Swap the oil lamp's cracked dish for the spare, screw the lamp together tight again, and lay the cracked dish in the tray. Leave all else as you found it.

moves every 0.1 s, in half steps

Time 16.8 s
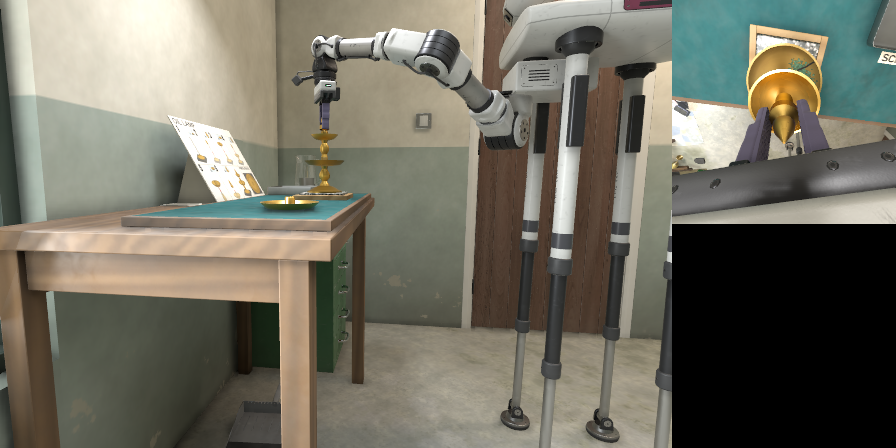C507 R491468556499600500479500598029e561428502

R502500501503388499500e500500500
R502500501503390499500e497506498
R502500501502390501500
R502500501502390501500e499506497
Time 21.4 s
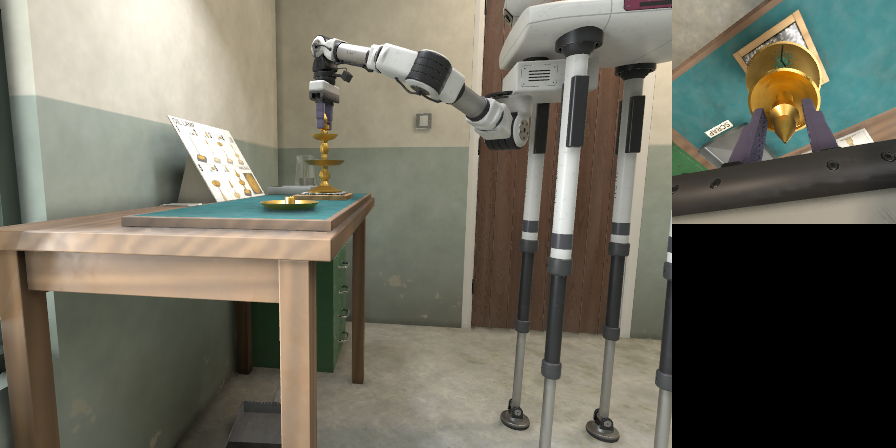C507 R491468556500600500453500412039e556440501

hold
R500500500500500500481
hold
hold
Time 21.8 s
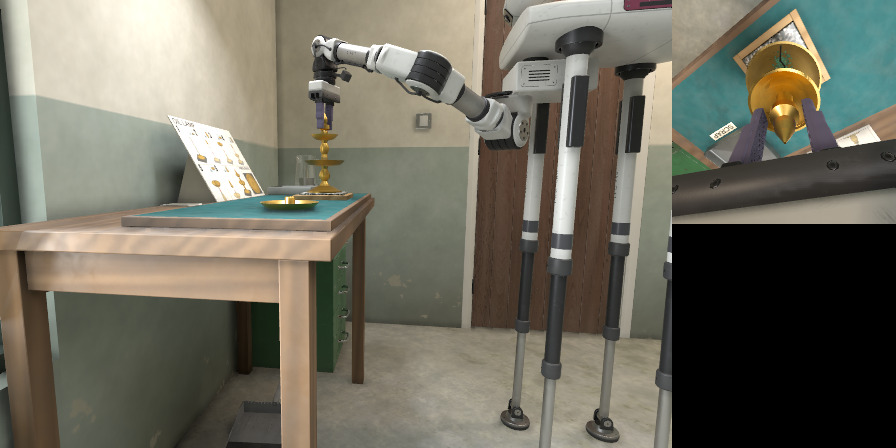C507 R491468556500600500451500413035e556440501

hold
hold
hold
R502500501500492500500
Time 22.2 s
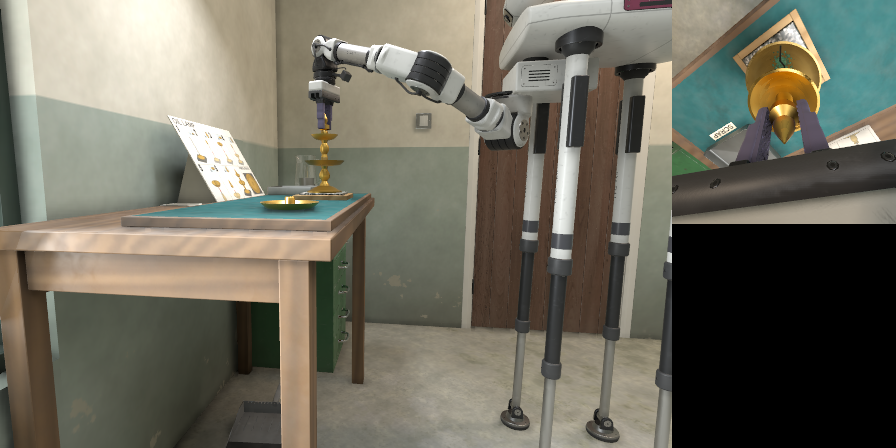C507 R491468556500600500452500413029e556440501

R502500501500454500500
R502500501500414500500
R502500501500394500500
R500500500503388499500
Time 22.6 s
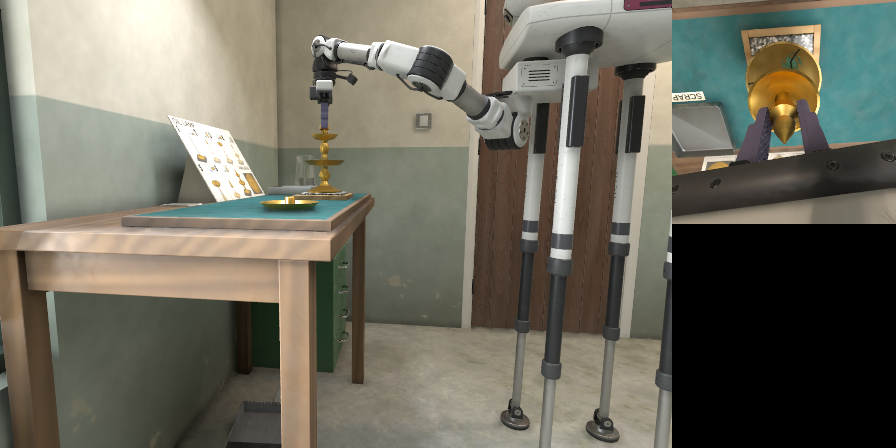C507 R491468556500600499510499401029e557437501

R500500500503388499500
R500500500502388501500e513472501
R502500501502388501500
R502500501502388501500
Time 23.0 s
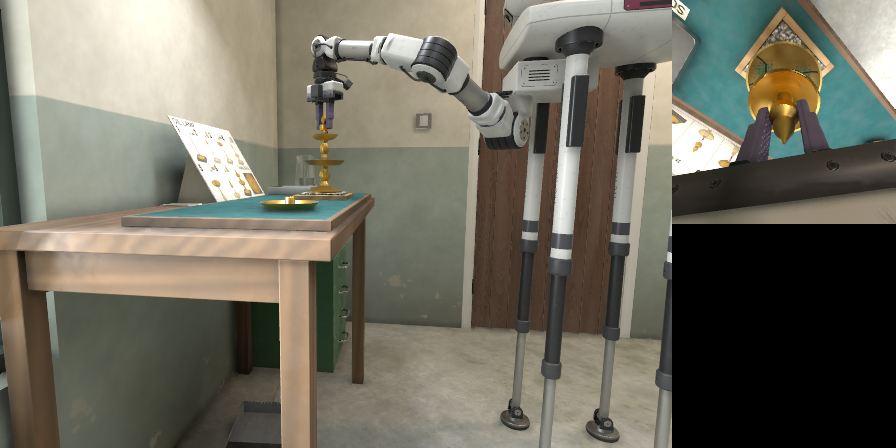C507 R491468556500600500573500432029e559432502

R502500501502390501500
R502500501502390501500
R502500501502388501500e503496499
R502500501502388501500
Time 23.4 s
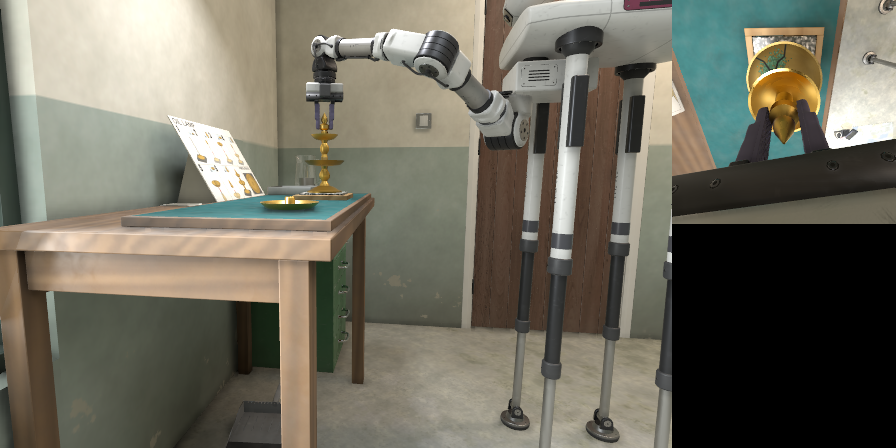C507 R491468556500600499600500506029e561428503

R502500501502388501500e497508496
R502500501502388501500
R502500501502390501500e503498499
R502500501502390501500e499504497
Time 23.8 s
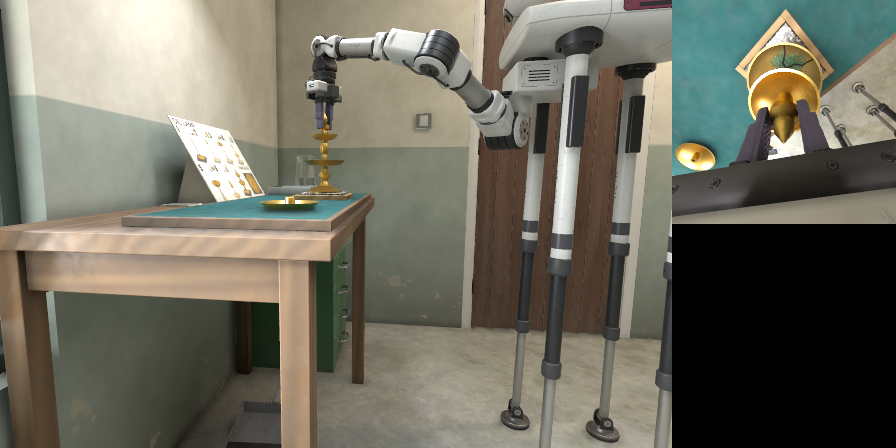C507 R491468556500600500565500576029e561428503

R502500501500390500500
R502500501501388498500e497508498
R502500501503388499500
R502500501502388501500e503496499
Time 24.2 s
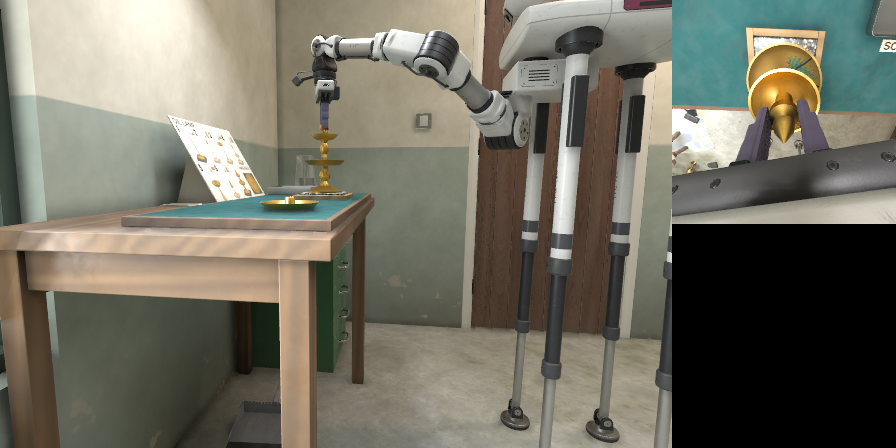C507 R491468556500600500489500599029e561429502

R502500501502390501500e499504497
R502500501503390499500
R502500501503388499500e497506498
R502500501502388501500
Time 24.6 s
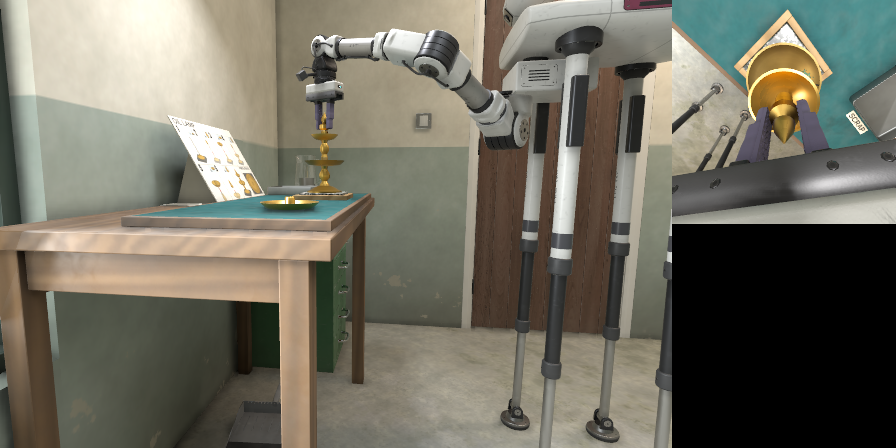C507 R491468556500600500421500561029e561428502

R502500501502390501500e503498499
R502500501502390501500e498506499
R502500501502388501500
R502500501502394501510
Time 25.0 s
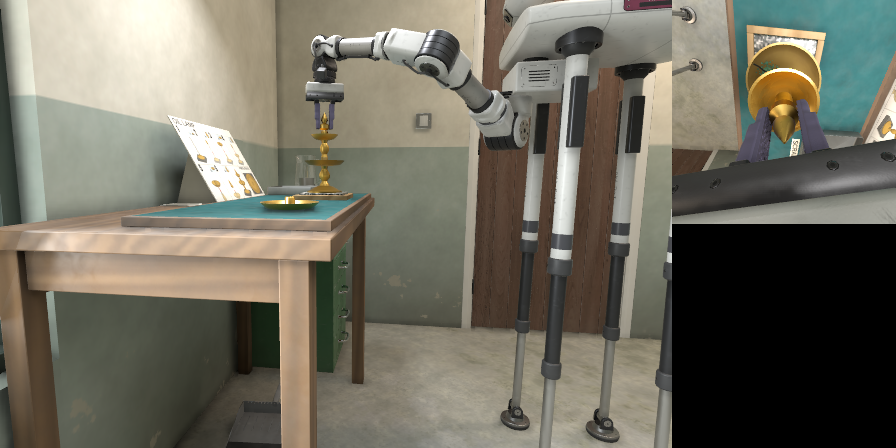C507 R491468556500600500401500484029e561428503

R502500501500430500500
R502500501500468500500
hold
hold
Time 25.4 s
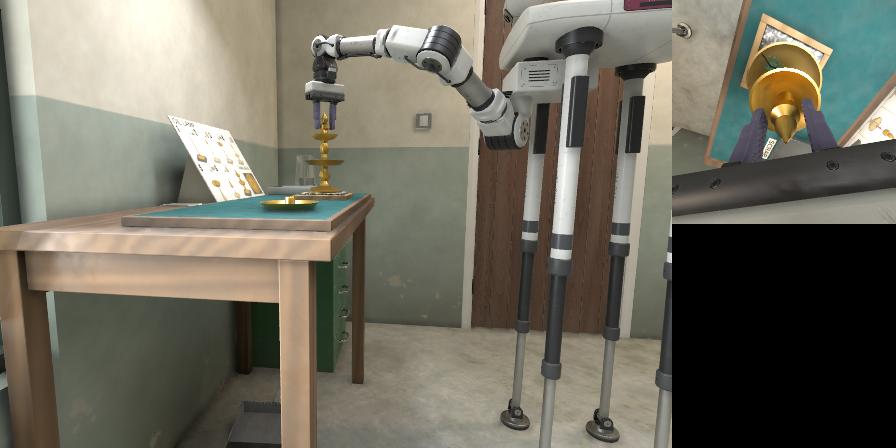C507 R492468556500600500412500453039e563425503

hold
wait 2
R499500502500544500500e491518495
R499500502500590500500
R498500499500610500500
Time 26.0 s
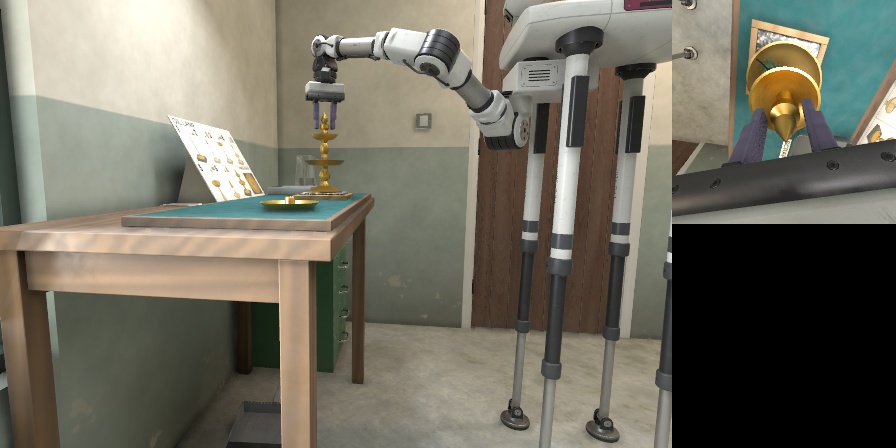C507 R491468556500600500402500483039e561428502

R501500498500612500500
R500500500499612502500
R500500500497612501500
R500500500498612499500
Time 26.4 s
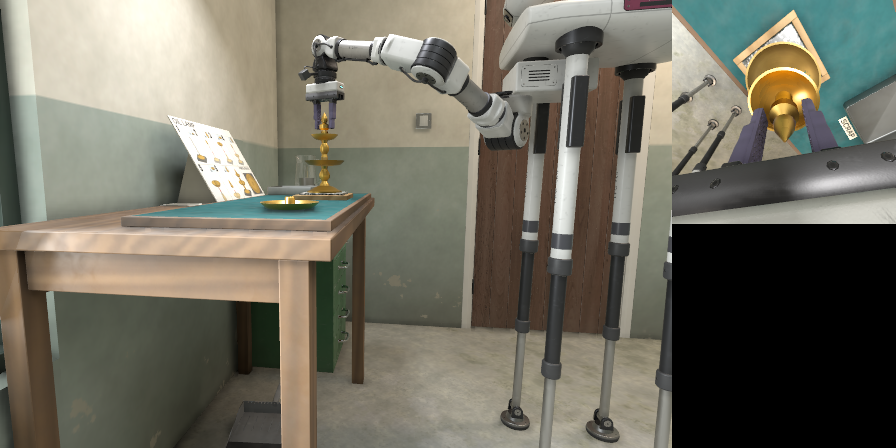C507 R491468556500600500420500560039e559433502

R500500500498612499500
R500500500500612500500
R500500500500612500500
R500500500500612500500
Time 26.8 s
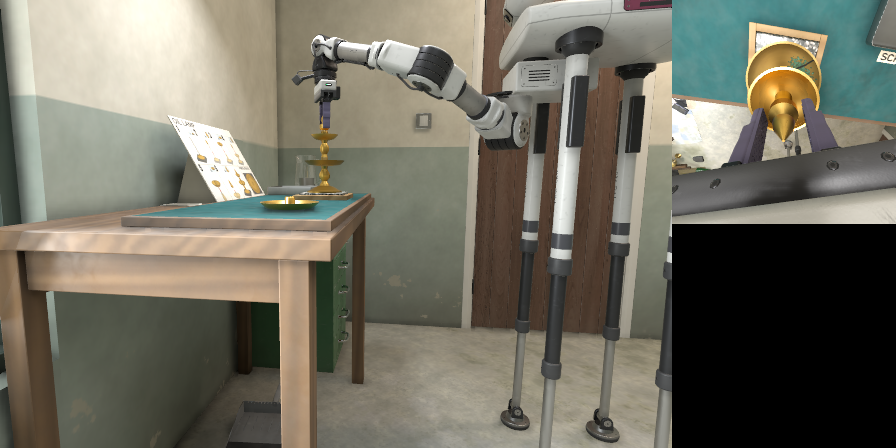C507 R491468556500600500489500599039e557438501

R500500500499612502500e497500501
R500500500499612502500
R500500500498612499500
R500502500498612499500e502494501
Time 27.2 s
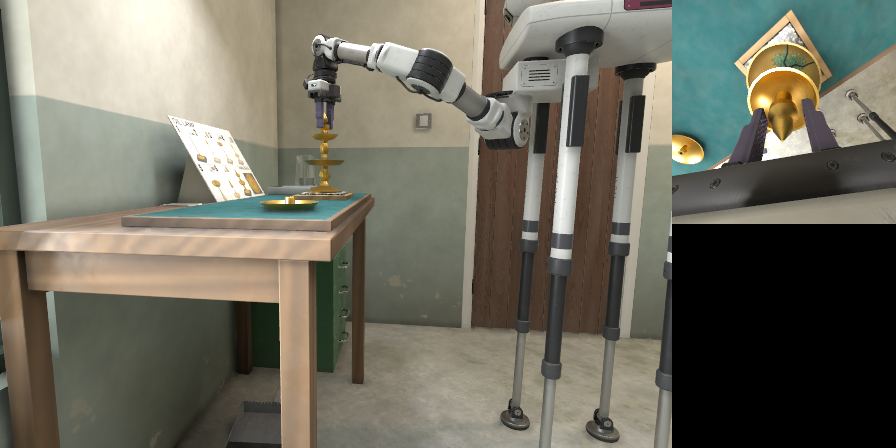C507 R491468556500600500565500576039e556439501

R500500500500612500500
R501498498500612500500
R500500500500612500500e497506501
R499502502498612499500e506488501
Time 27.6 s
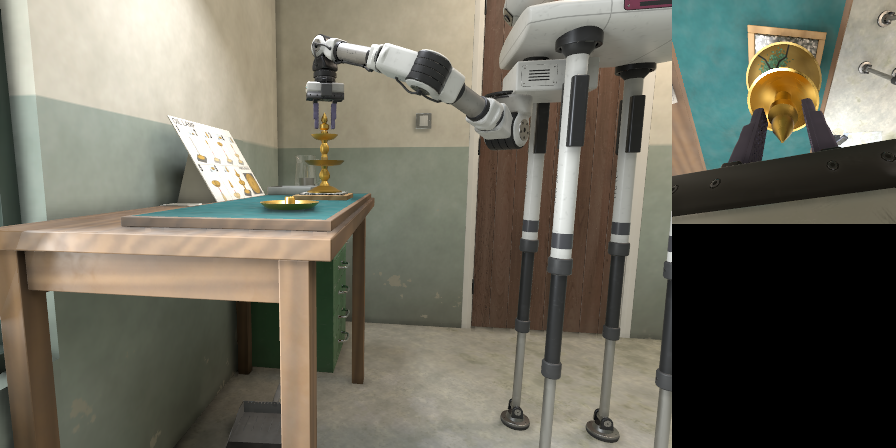C507 R491468556500600500600500505039e556439501

R500500500497610501500
R500498500499610502500
R500500500500612500500e504496497
R500500500498612499500
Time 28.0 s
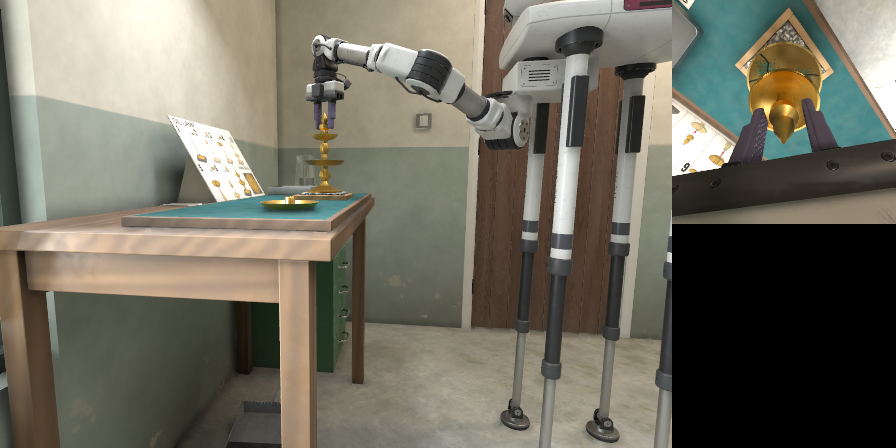C507 R491468556500600500573500431039e557438501

R500500500498612499500
R500502500498612499500e500500500
R500502500500612500500e505488498
R500498500500612500500
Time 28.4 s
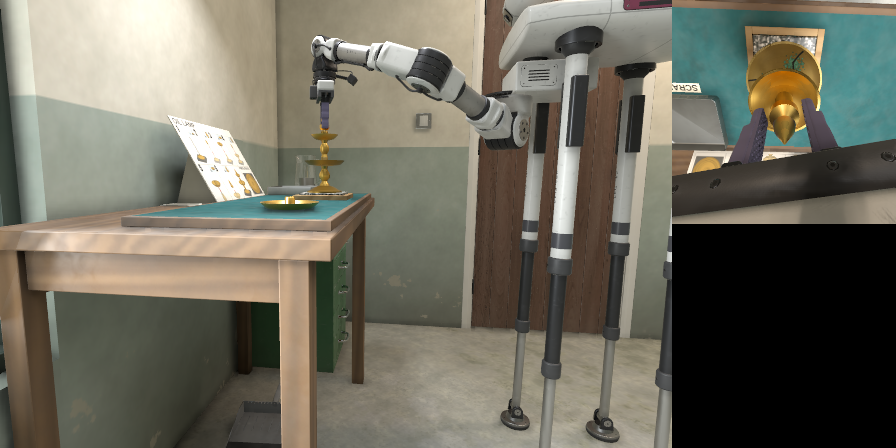C507 R491468556500600500510500401039e557438501

R500500500500604500500
R500500500500566500500
R500500500499526502500
hold
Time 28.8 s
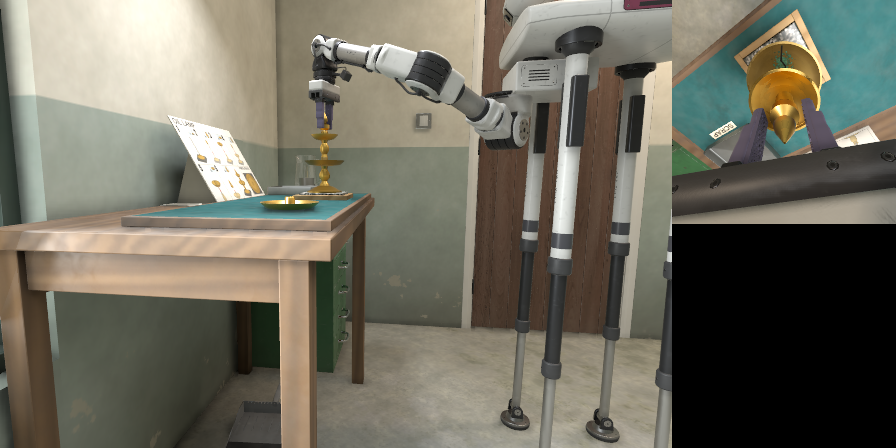C507 R491468556500600500452500413039e556440501

R500500500500500500481
hold
R500500500
hold
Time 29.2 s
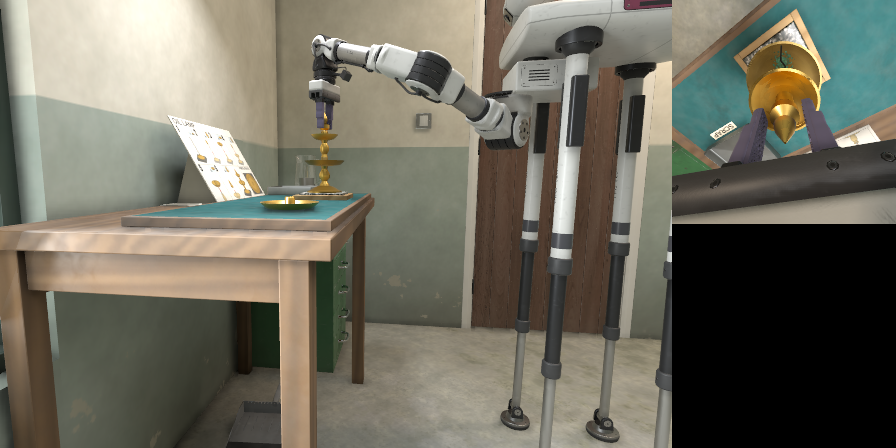C507 R491468556500600500451500413039e556440501

hold
hold
R500500500500492500500
R500500500500456500500
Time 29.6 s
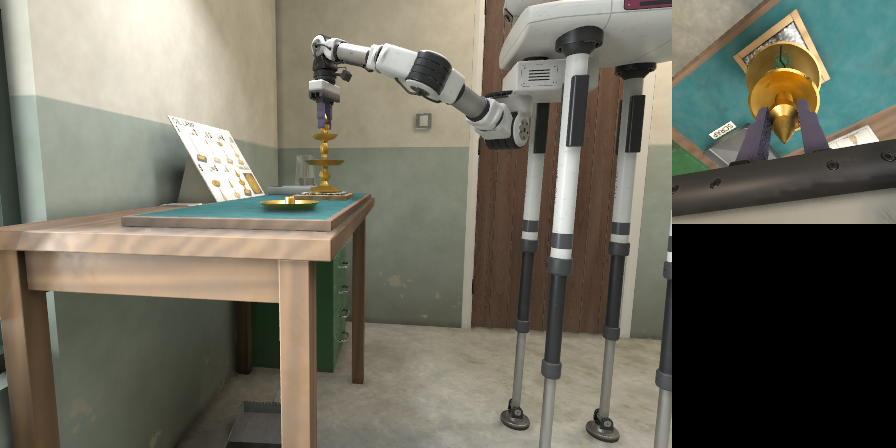C507 R491468556500600500453500412029e556440501

R500500500500414500500
R500500500500392500500
R500500500501390498500
R500500500503390499500
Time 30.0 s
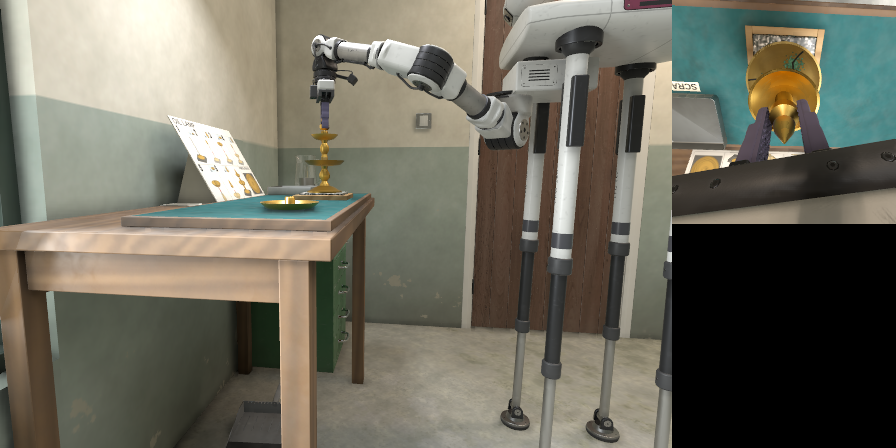C507 R491468556500600500521500402029e557436502

R500500500502388501500
R500500500502388501500
R500500500502388501500e514472503
R500500500502388501500
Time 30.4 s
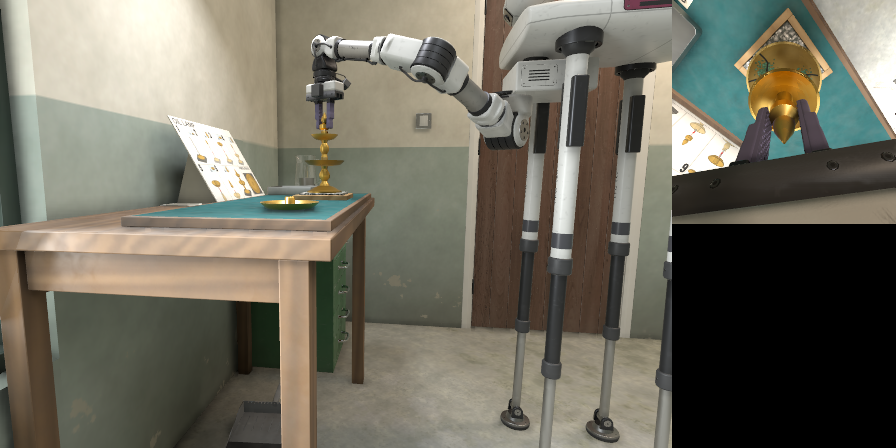C507 R491468556500600500585499448029e560431502

R500500500502388501500
R500500500502390501500e504494497
R500500500502390501500
R502500501502388501500e500504496
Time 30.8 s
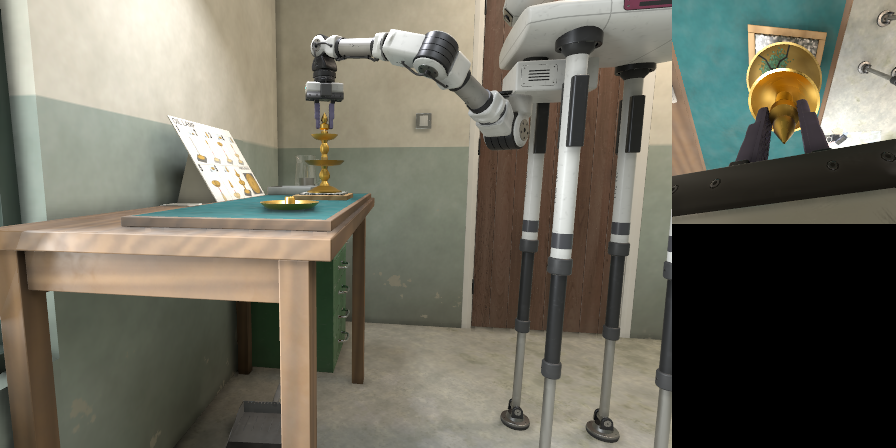C507 R491468556501600500597499526029e561428503

R502500501502388501500e499506497
R502500501500390500500
R502500501500390500500e501502498
R502500501500388500500
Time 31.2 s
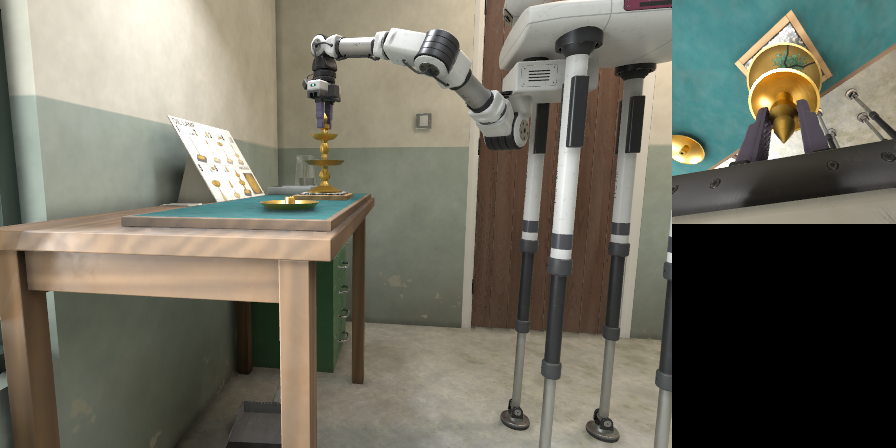C507 R491468556500600500557500582029e561428503

R502500501500388500500e499504497
R502500501502388501500e497506496
R502500501502390501500
R502500501502390501500e501502498
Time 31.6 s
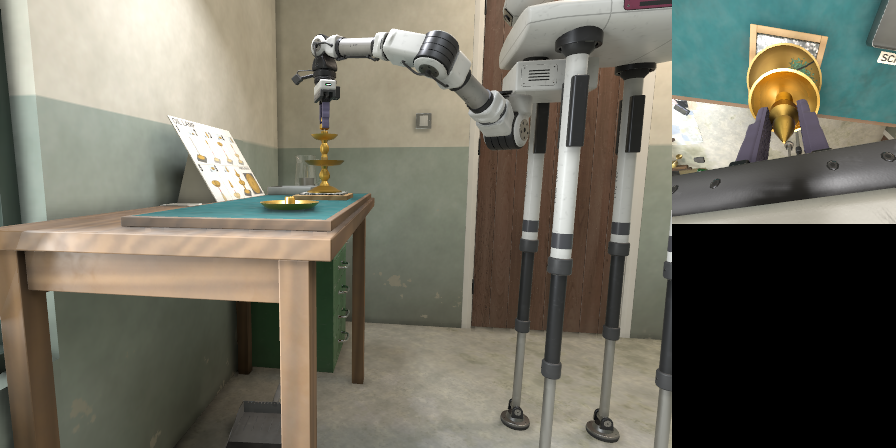C507 R491468556500600500469500595029e561428503

R502500501503390499500
R502500501503388499500e497506498
R502500501502388501500e497506498
R502500501502390501500
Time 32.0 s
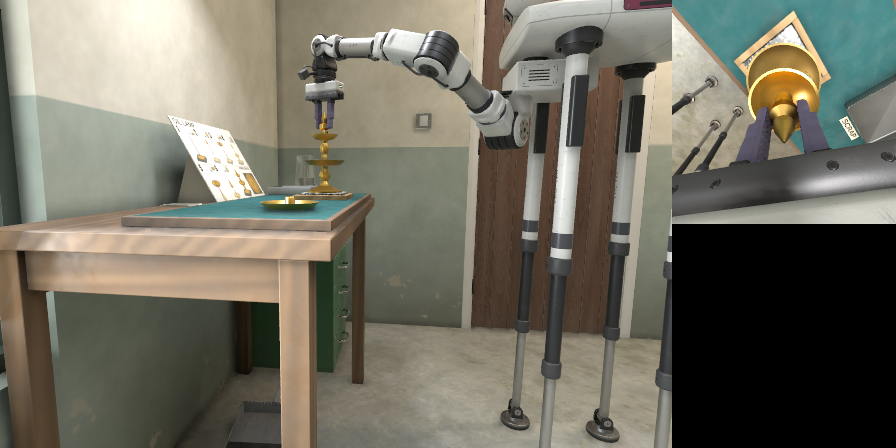C507 R491468556500600500410500543029e561429502

R501500503502390501500e500502500
R501500503502388501500e499504497
R501500503502394501510
R501500503502430501500
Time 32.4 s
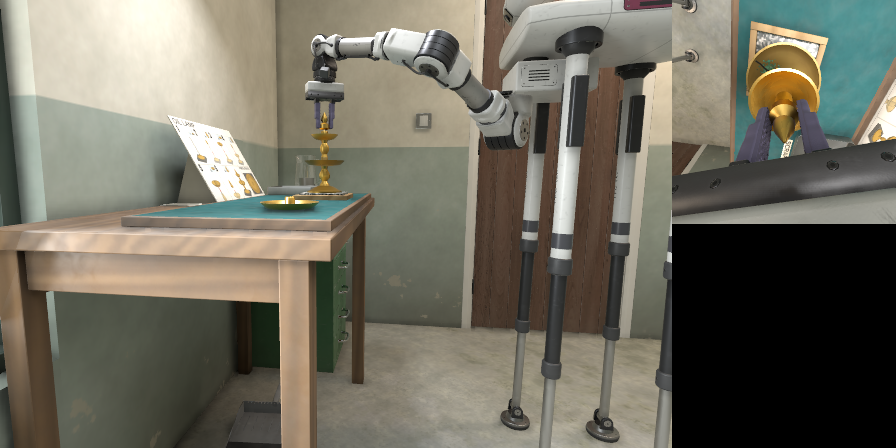C507 R491467556500600500403500475029e561427503

R502500501502468501500
hold
hold
hold
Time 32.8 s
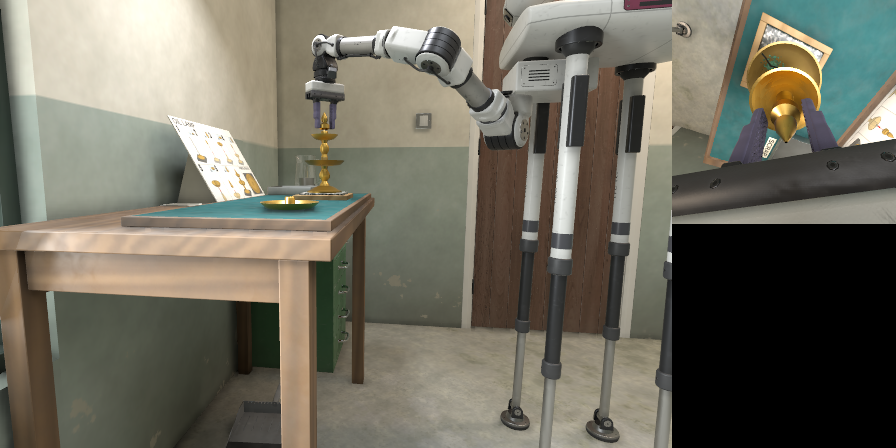C507 R492467556500600500412500453039e562426503

hold
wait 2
R500500500498544499500
R500500500498590499500
R499500502500612500500
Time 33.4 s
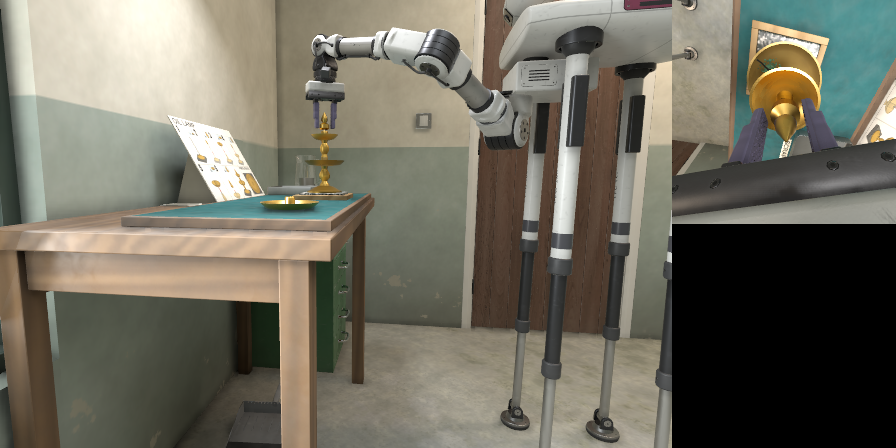C507 R492467556500600500402500483039e561428502

R498500499500612500500
R500500500500612500500
R500500500497612501500
R500502500499612502500
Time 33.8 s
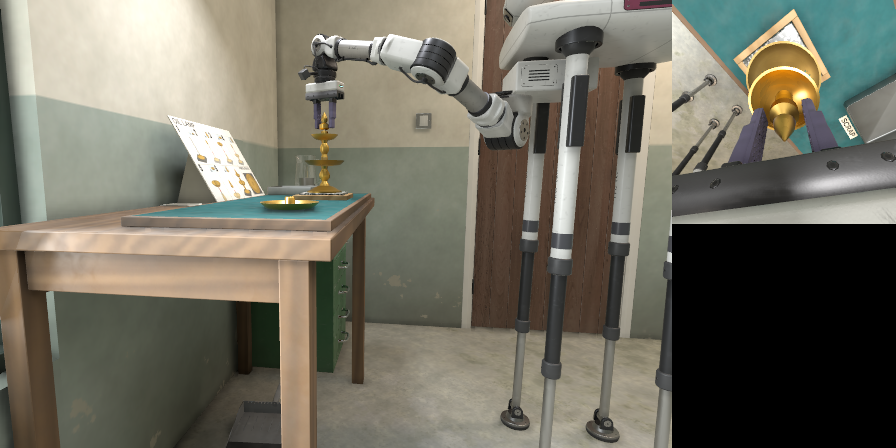C507 R491467556500600500420500560039e559433502

R500500500500612500500
R500500500498612499500
R500500500498612499500
R500500500500612500500e496510500
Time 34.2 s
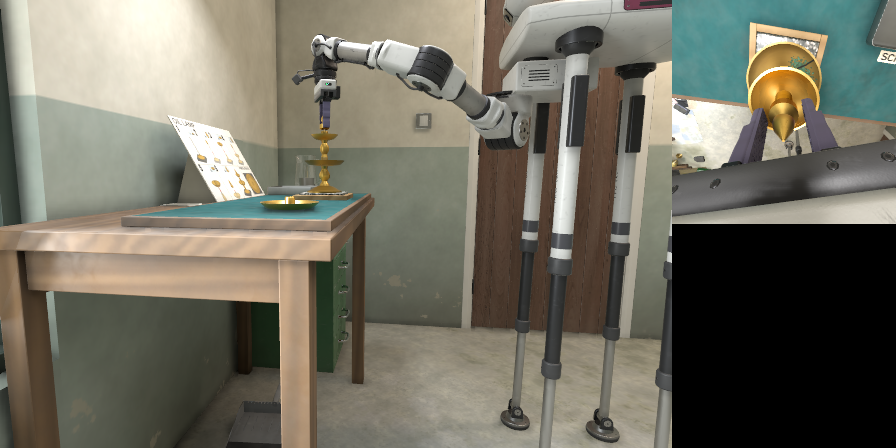C507 R491467556500600500479500598039e557437502

R500500500500612500500e501500498
R500500500499612502500
R500500500499612502500
R500502500498612499500e502496501
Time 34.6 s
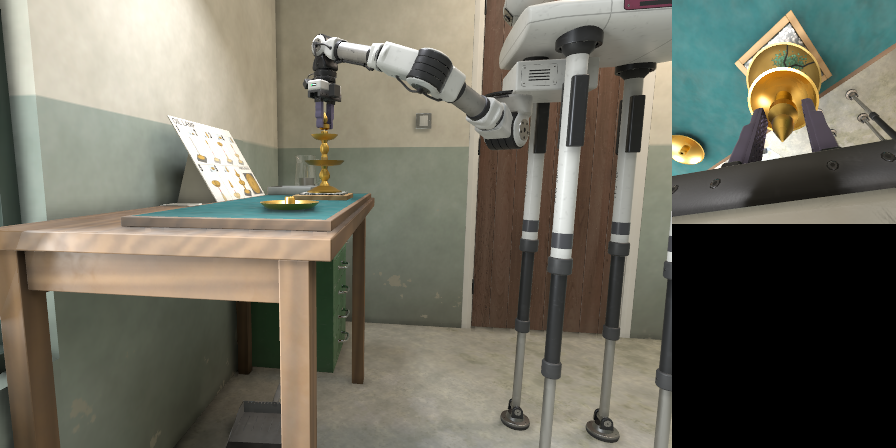C507 R491467556500600500565500576039e556439501

R500500500498612499500
R500498500500612500500
R500500500500612500500e502496501
R500502500498612499500
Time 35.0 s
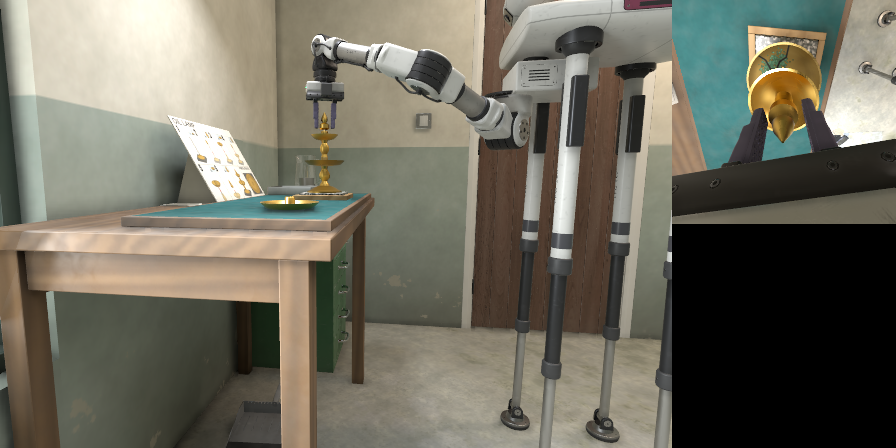C507 R491468556500600500600500505039e557438501

R500498500497612501500
R500500500500612500500e496508500
R500500500500612500500e505488498
R500500500500612500500
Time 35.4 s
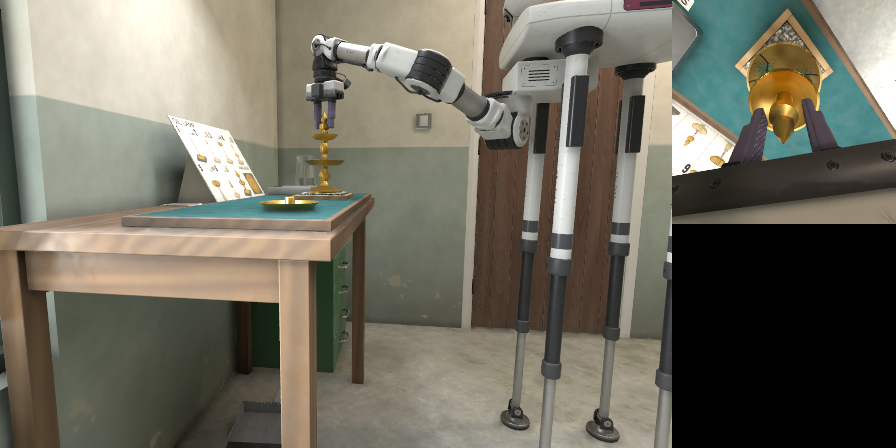C507 R491468556500600500579500438039e557438501

R500500500497612501500
R500502500498612499500e502494501
R500500500498612499500
R500498500500612500500
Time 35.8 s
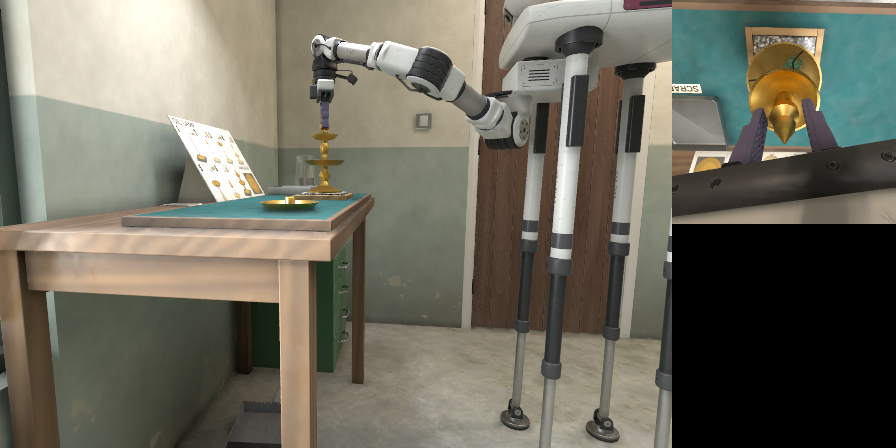C507 R491468556500600500509500400039e557438502

R500502500500604500500
R498502499500566500500
R500500500500526500500
hold
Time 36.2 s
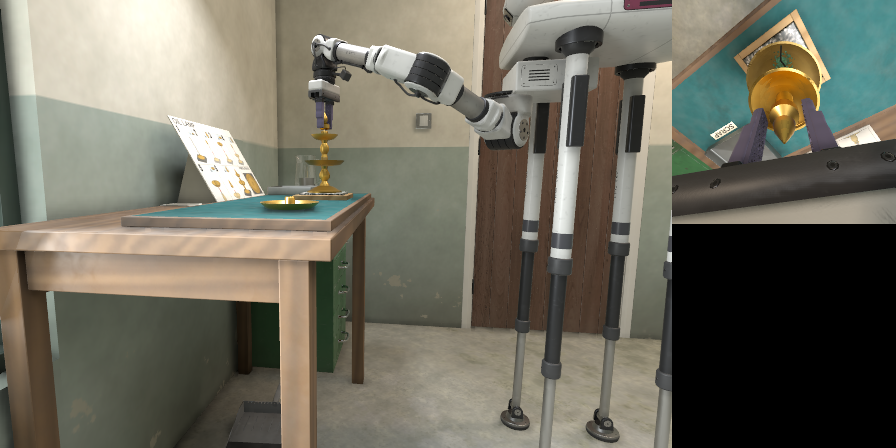C507 R491468556500600500451500413039e555441501

R500500500499500502481
hold
hold
hold
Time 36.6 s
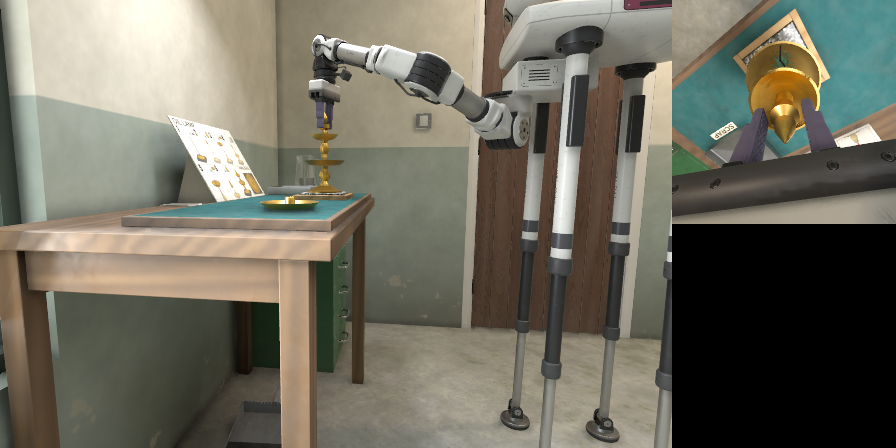C507 R491468556500600500451500413038e556441501

hold
hold
R502500501501492498500
R502498501501454498500
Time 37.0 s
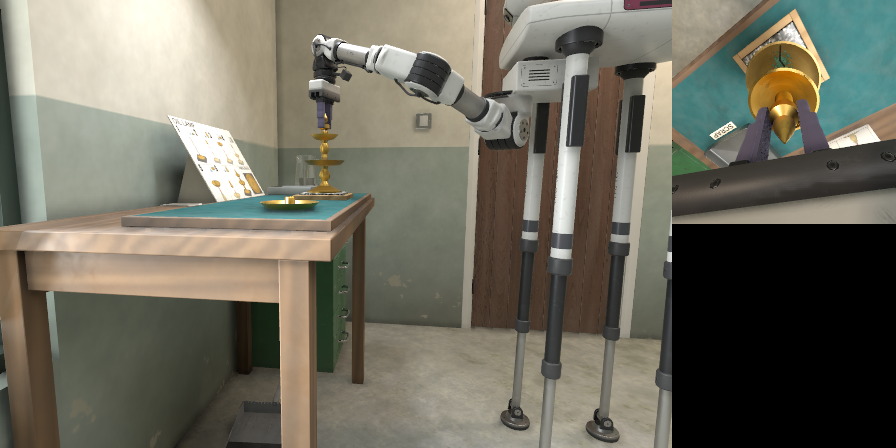C507 R491468556499600500451500413029e556440501

R502498501500412500500e509478500
R500498500500392500500
R500498500503388499500
R500498500503386499500
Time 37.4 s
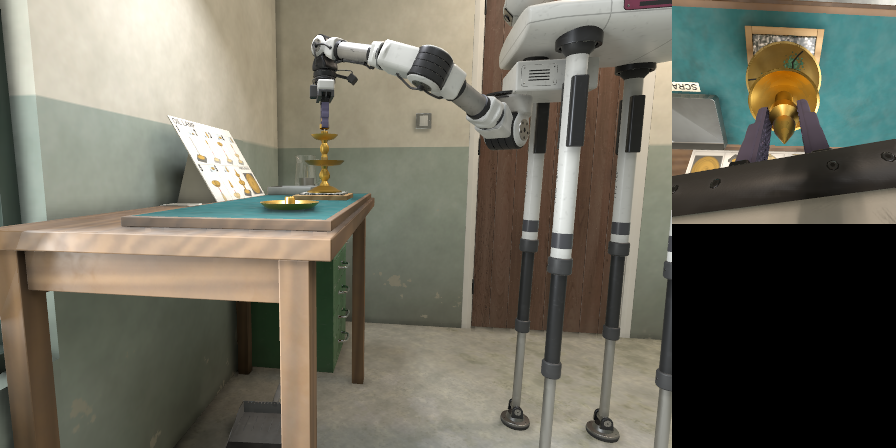C507 R491467556500600500521500402029e557436502

R502496501502386501500
R502496501502386501500
R502496501502388501500
R500496500502388501500
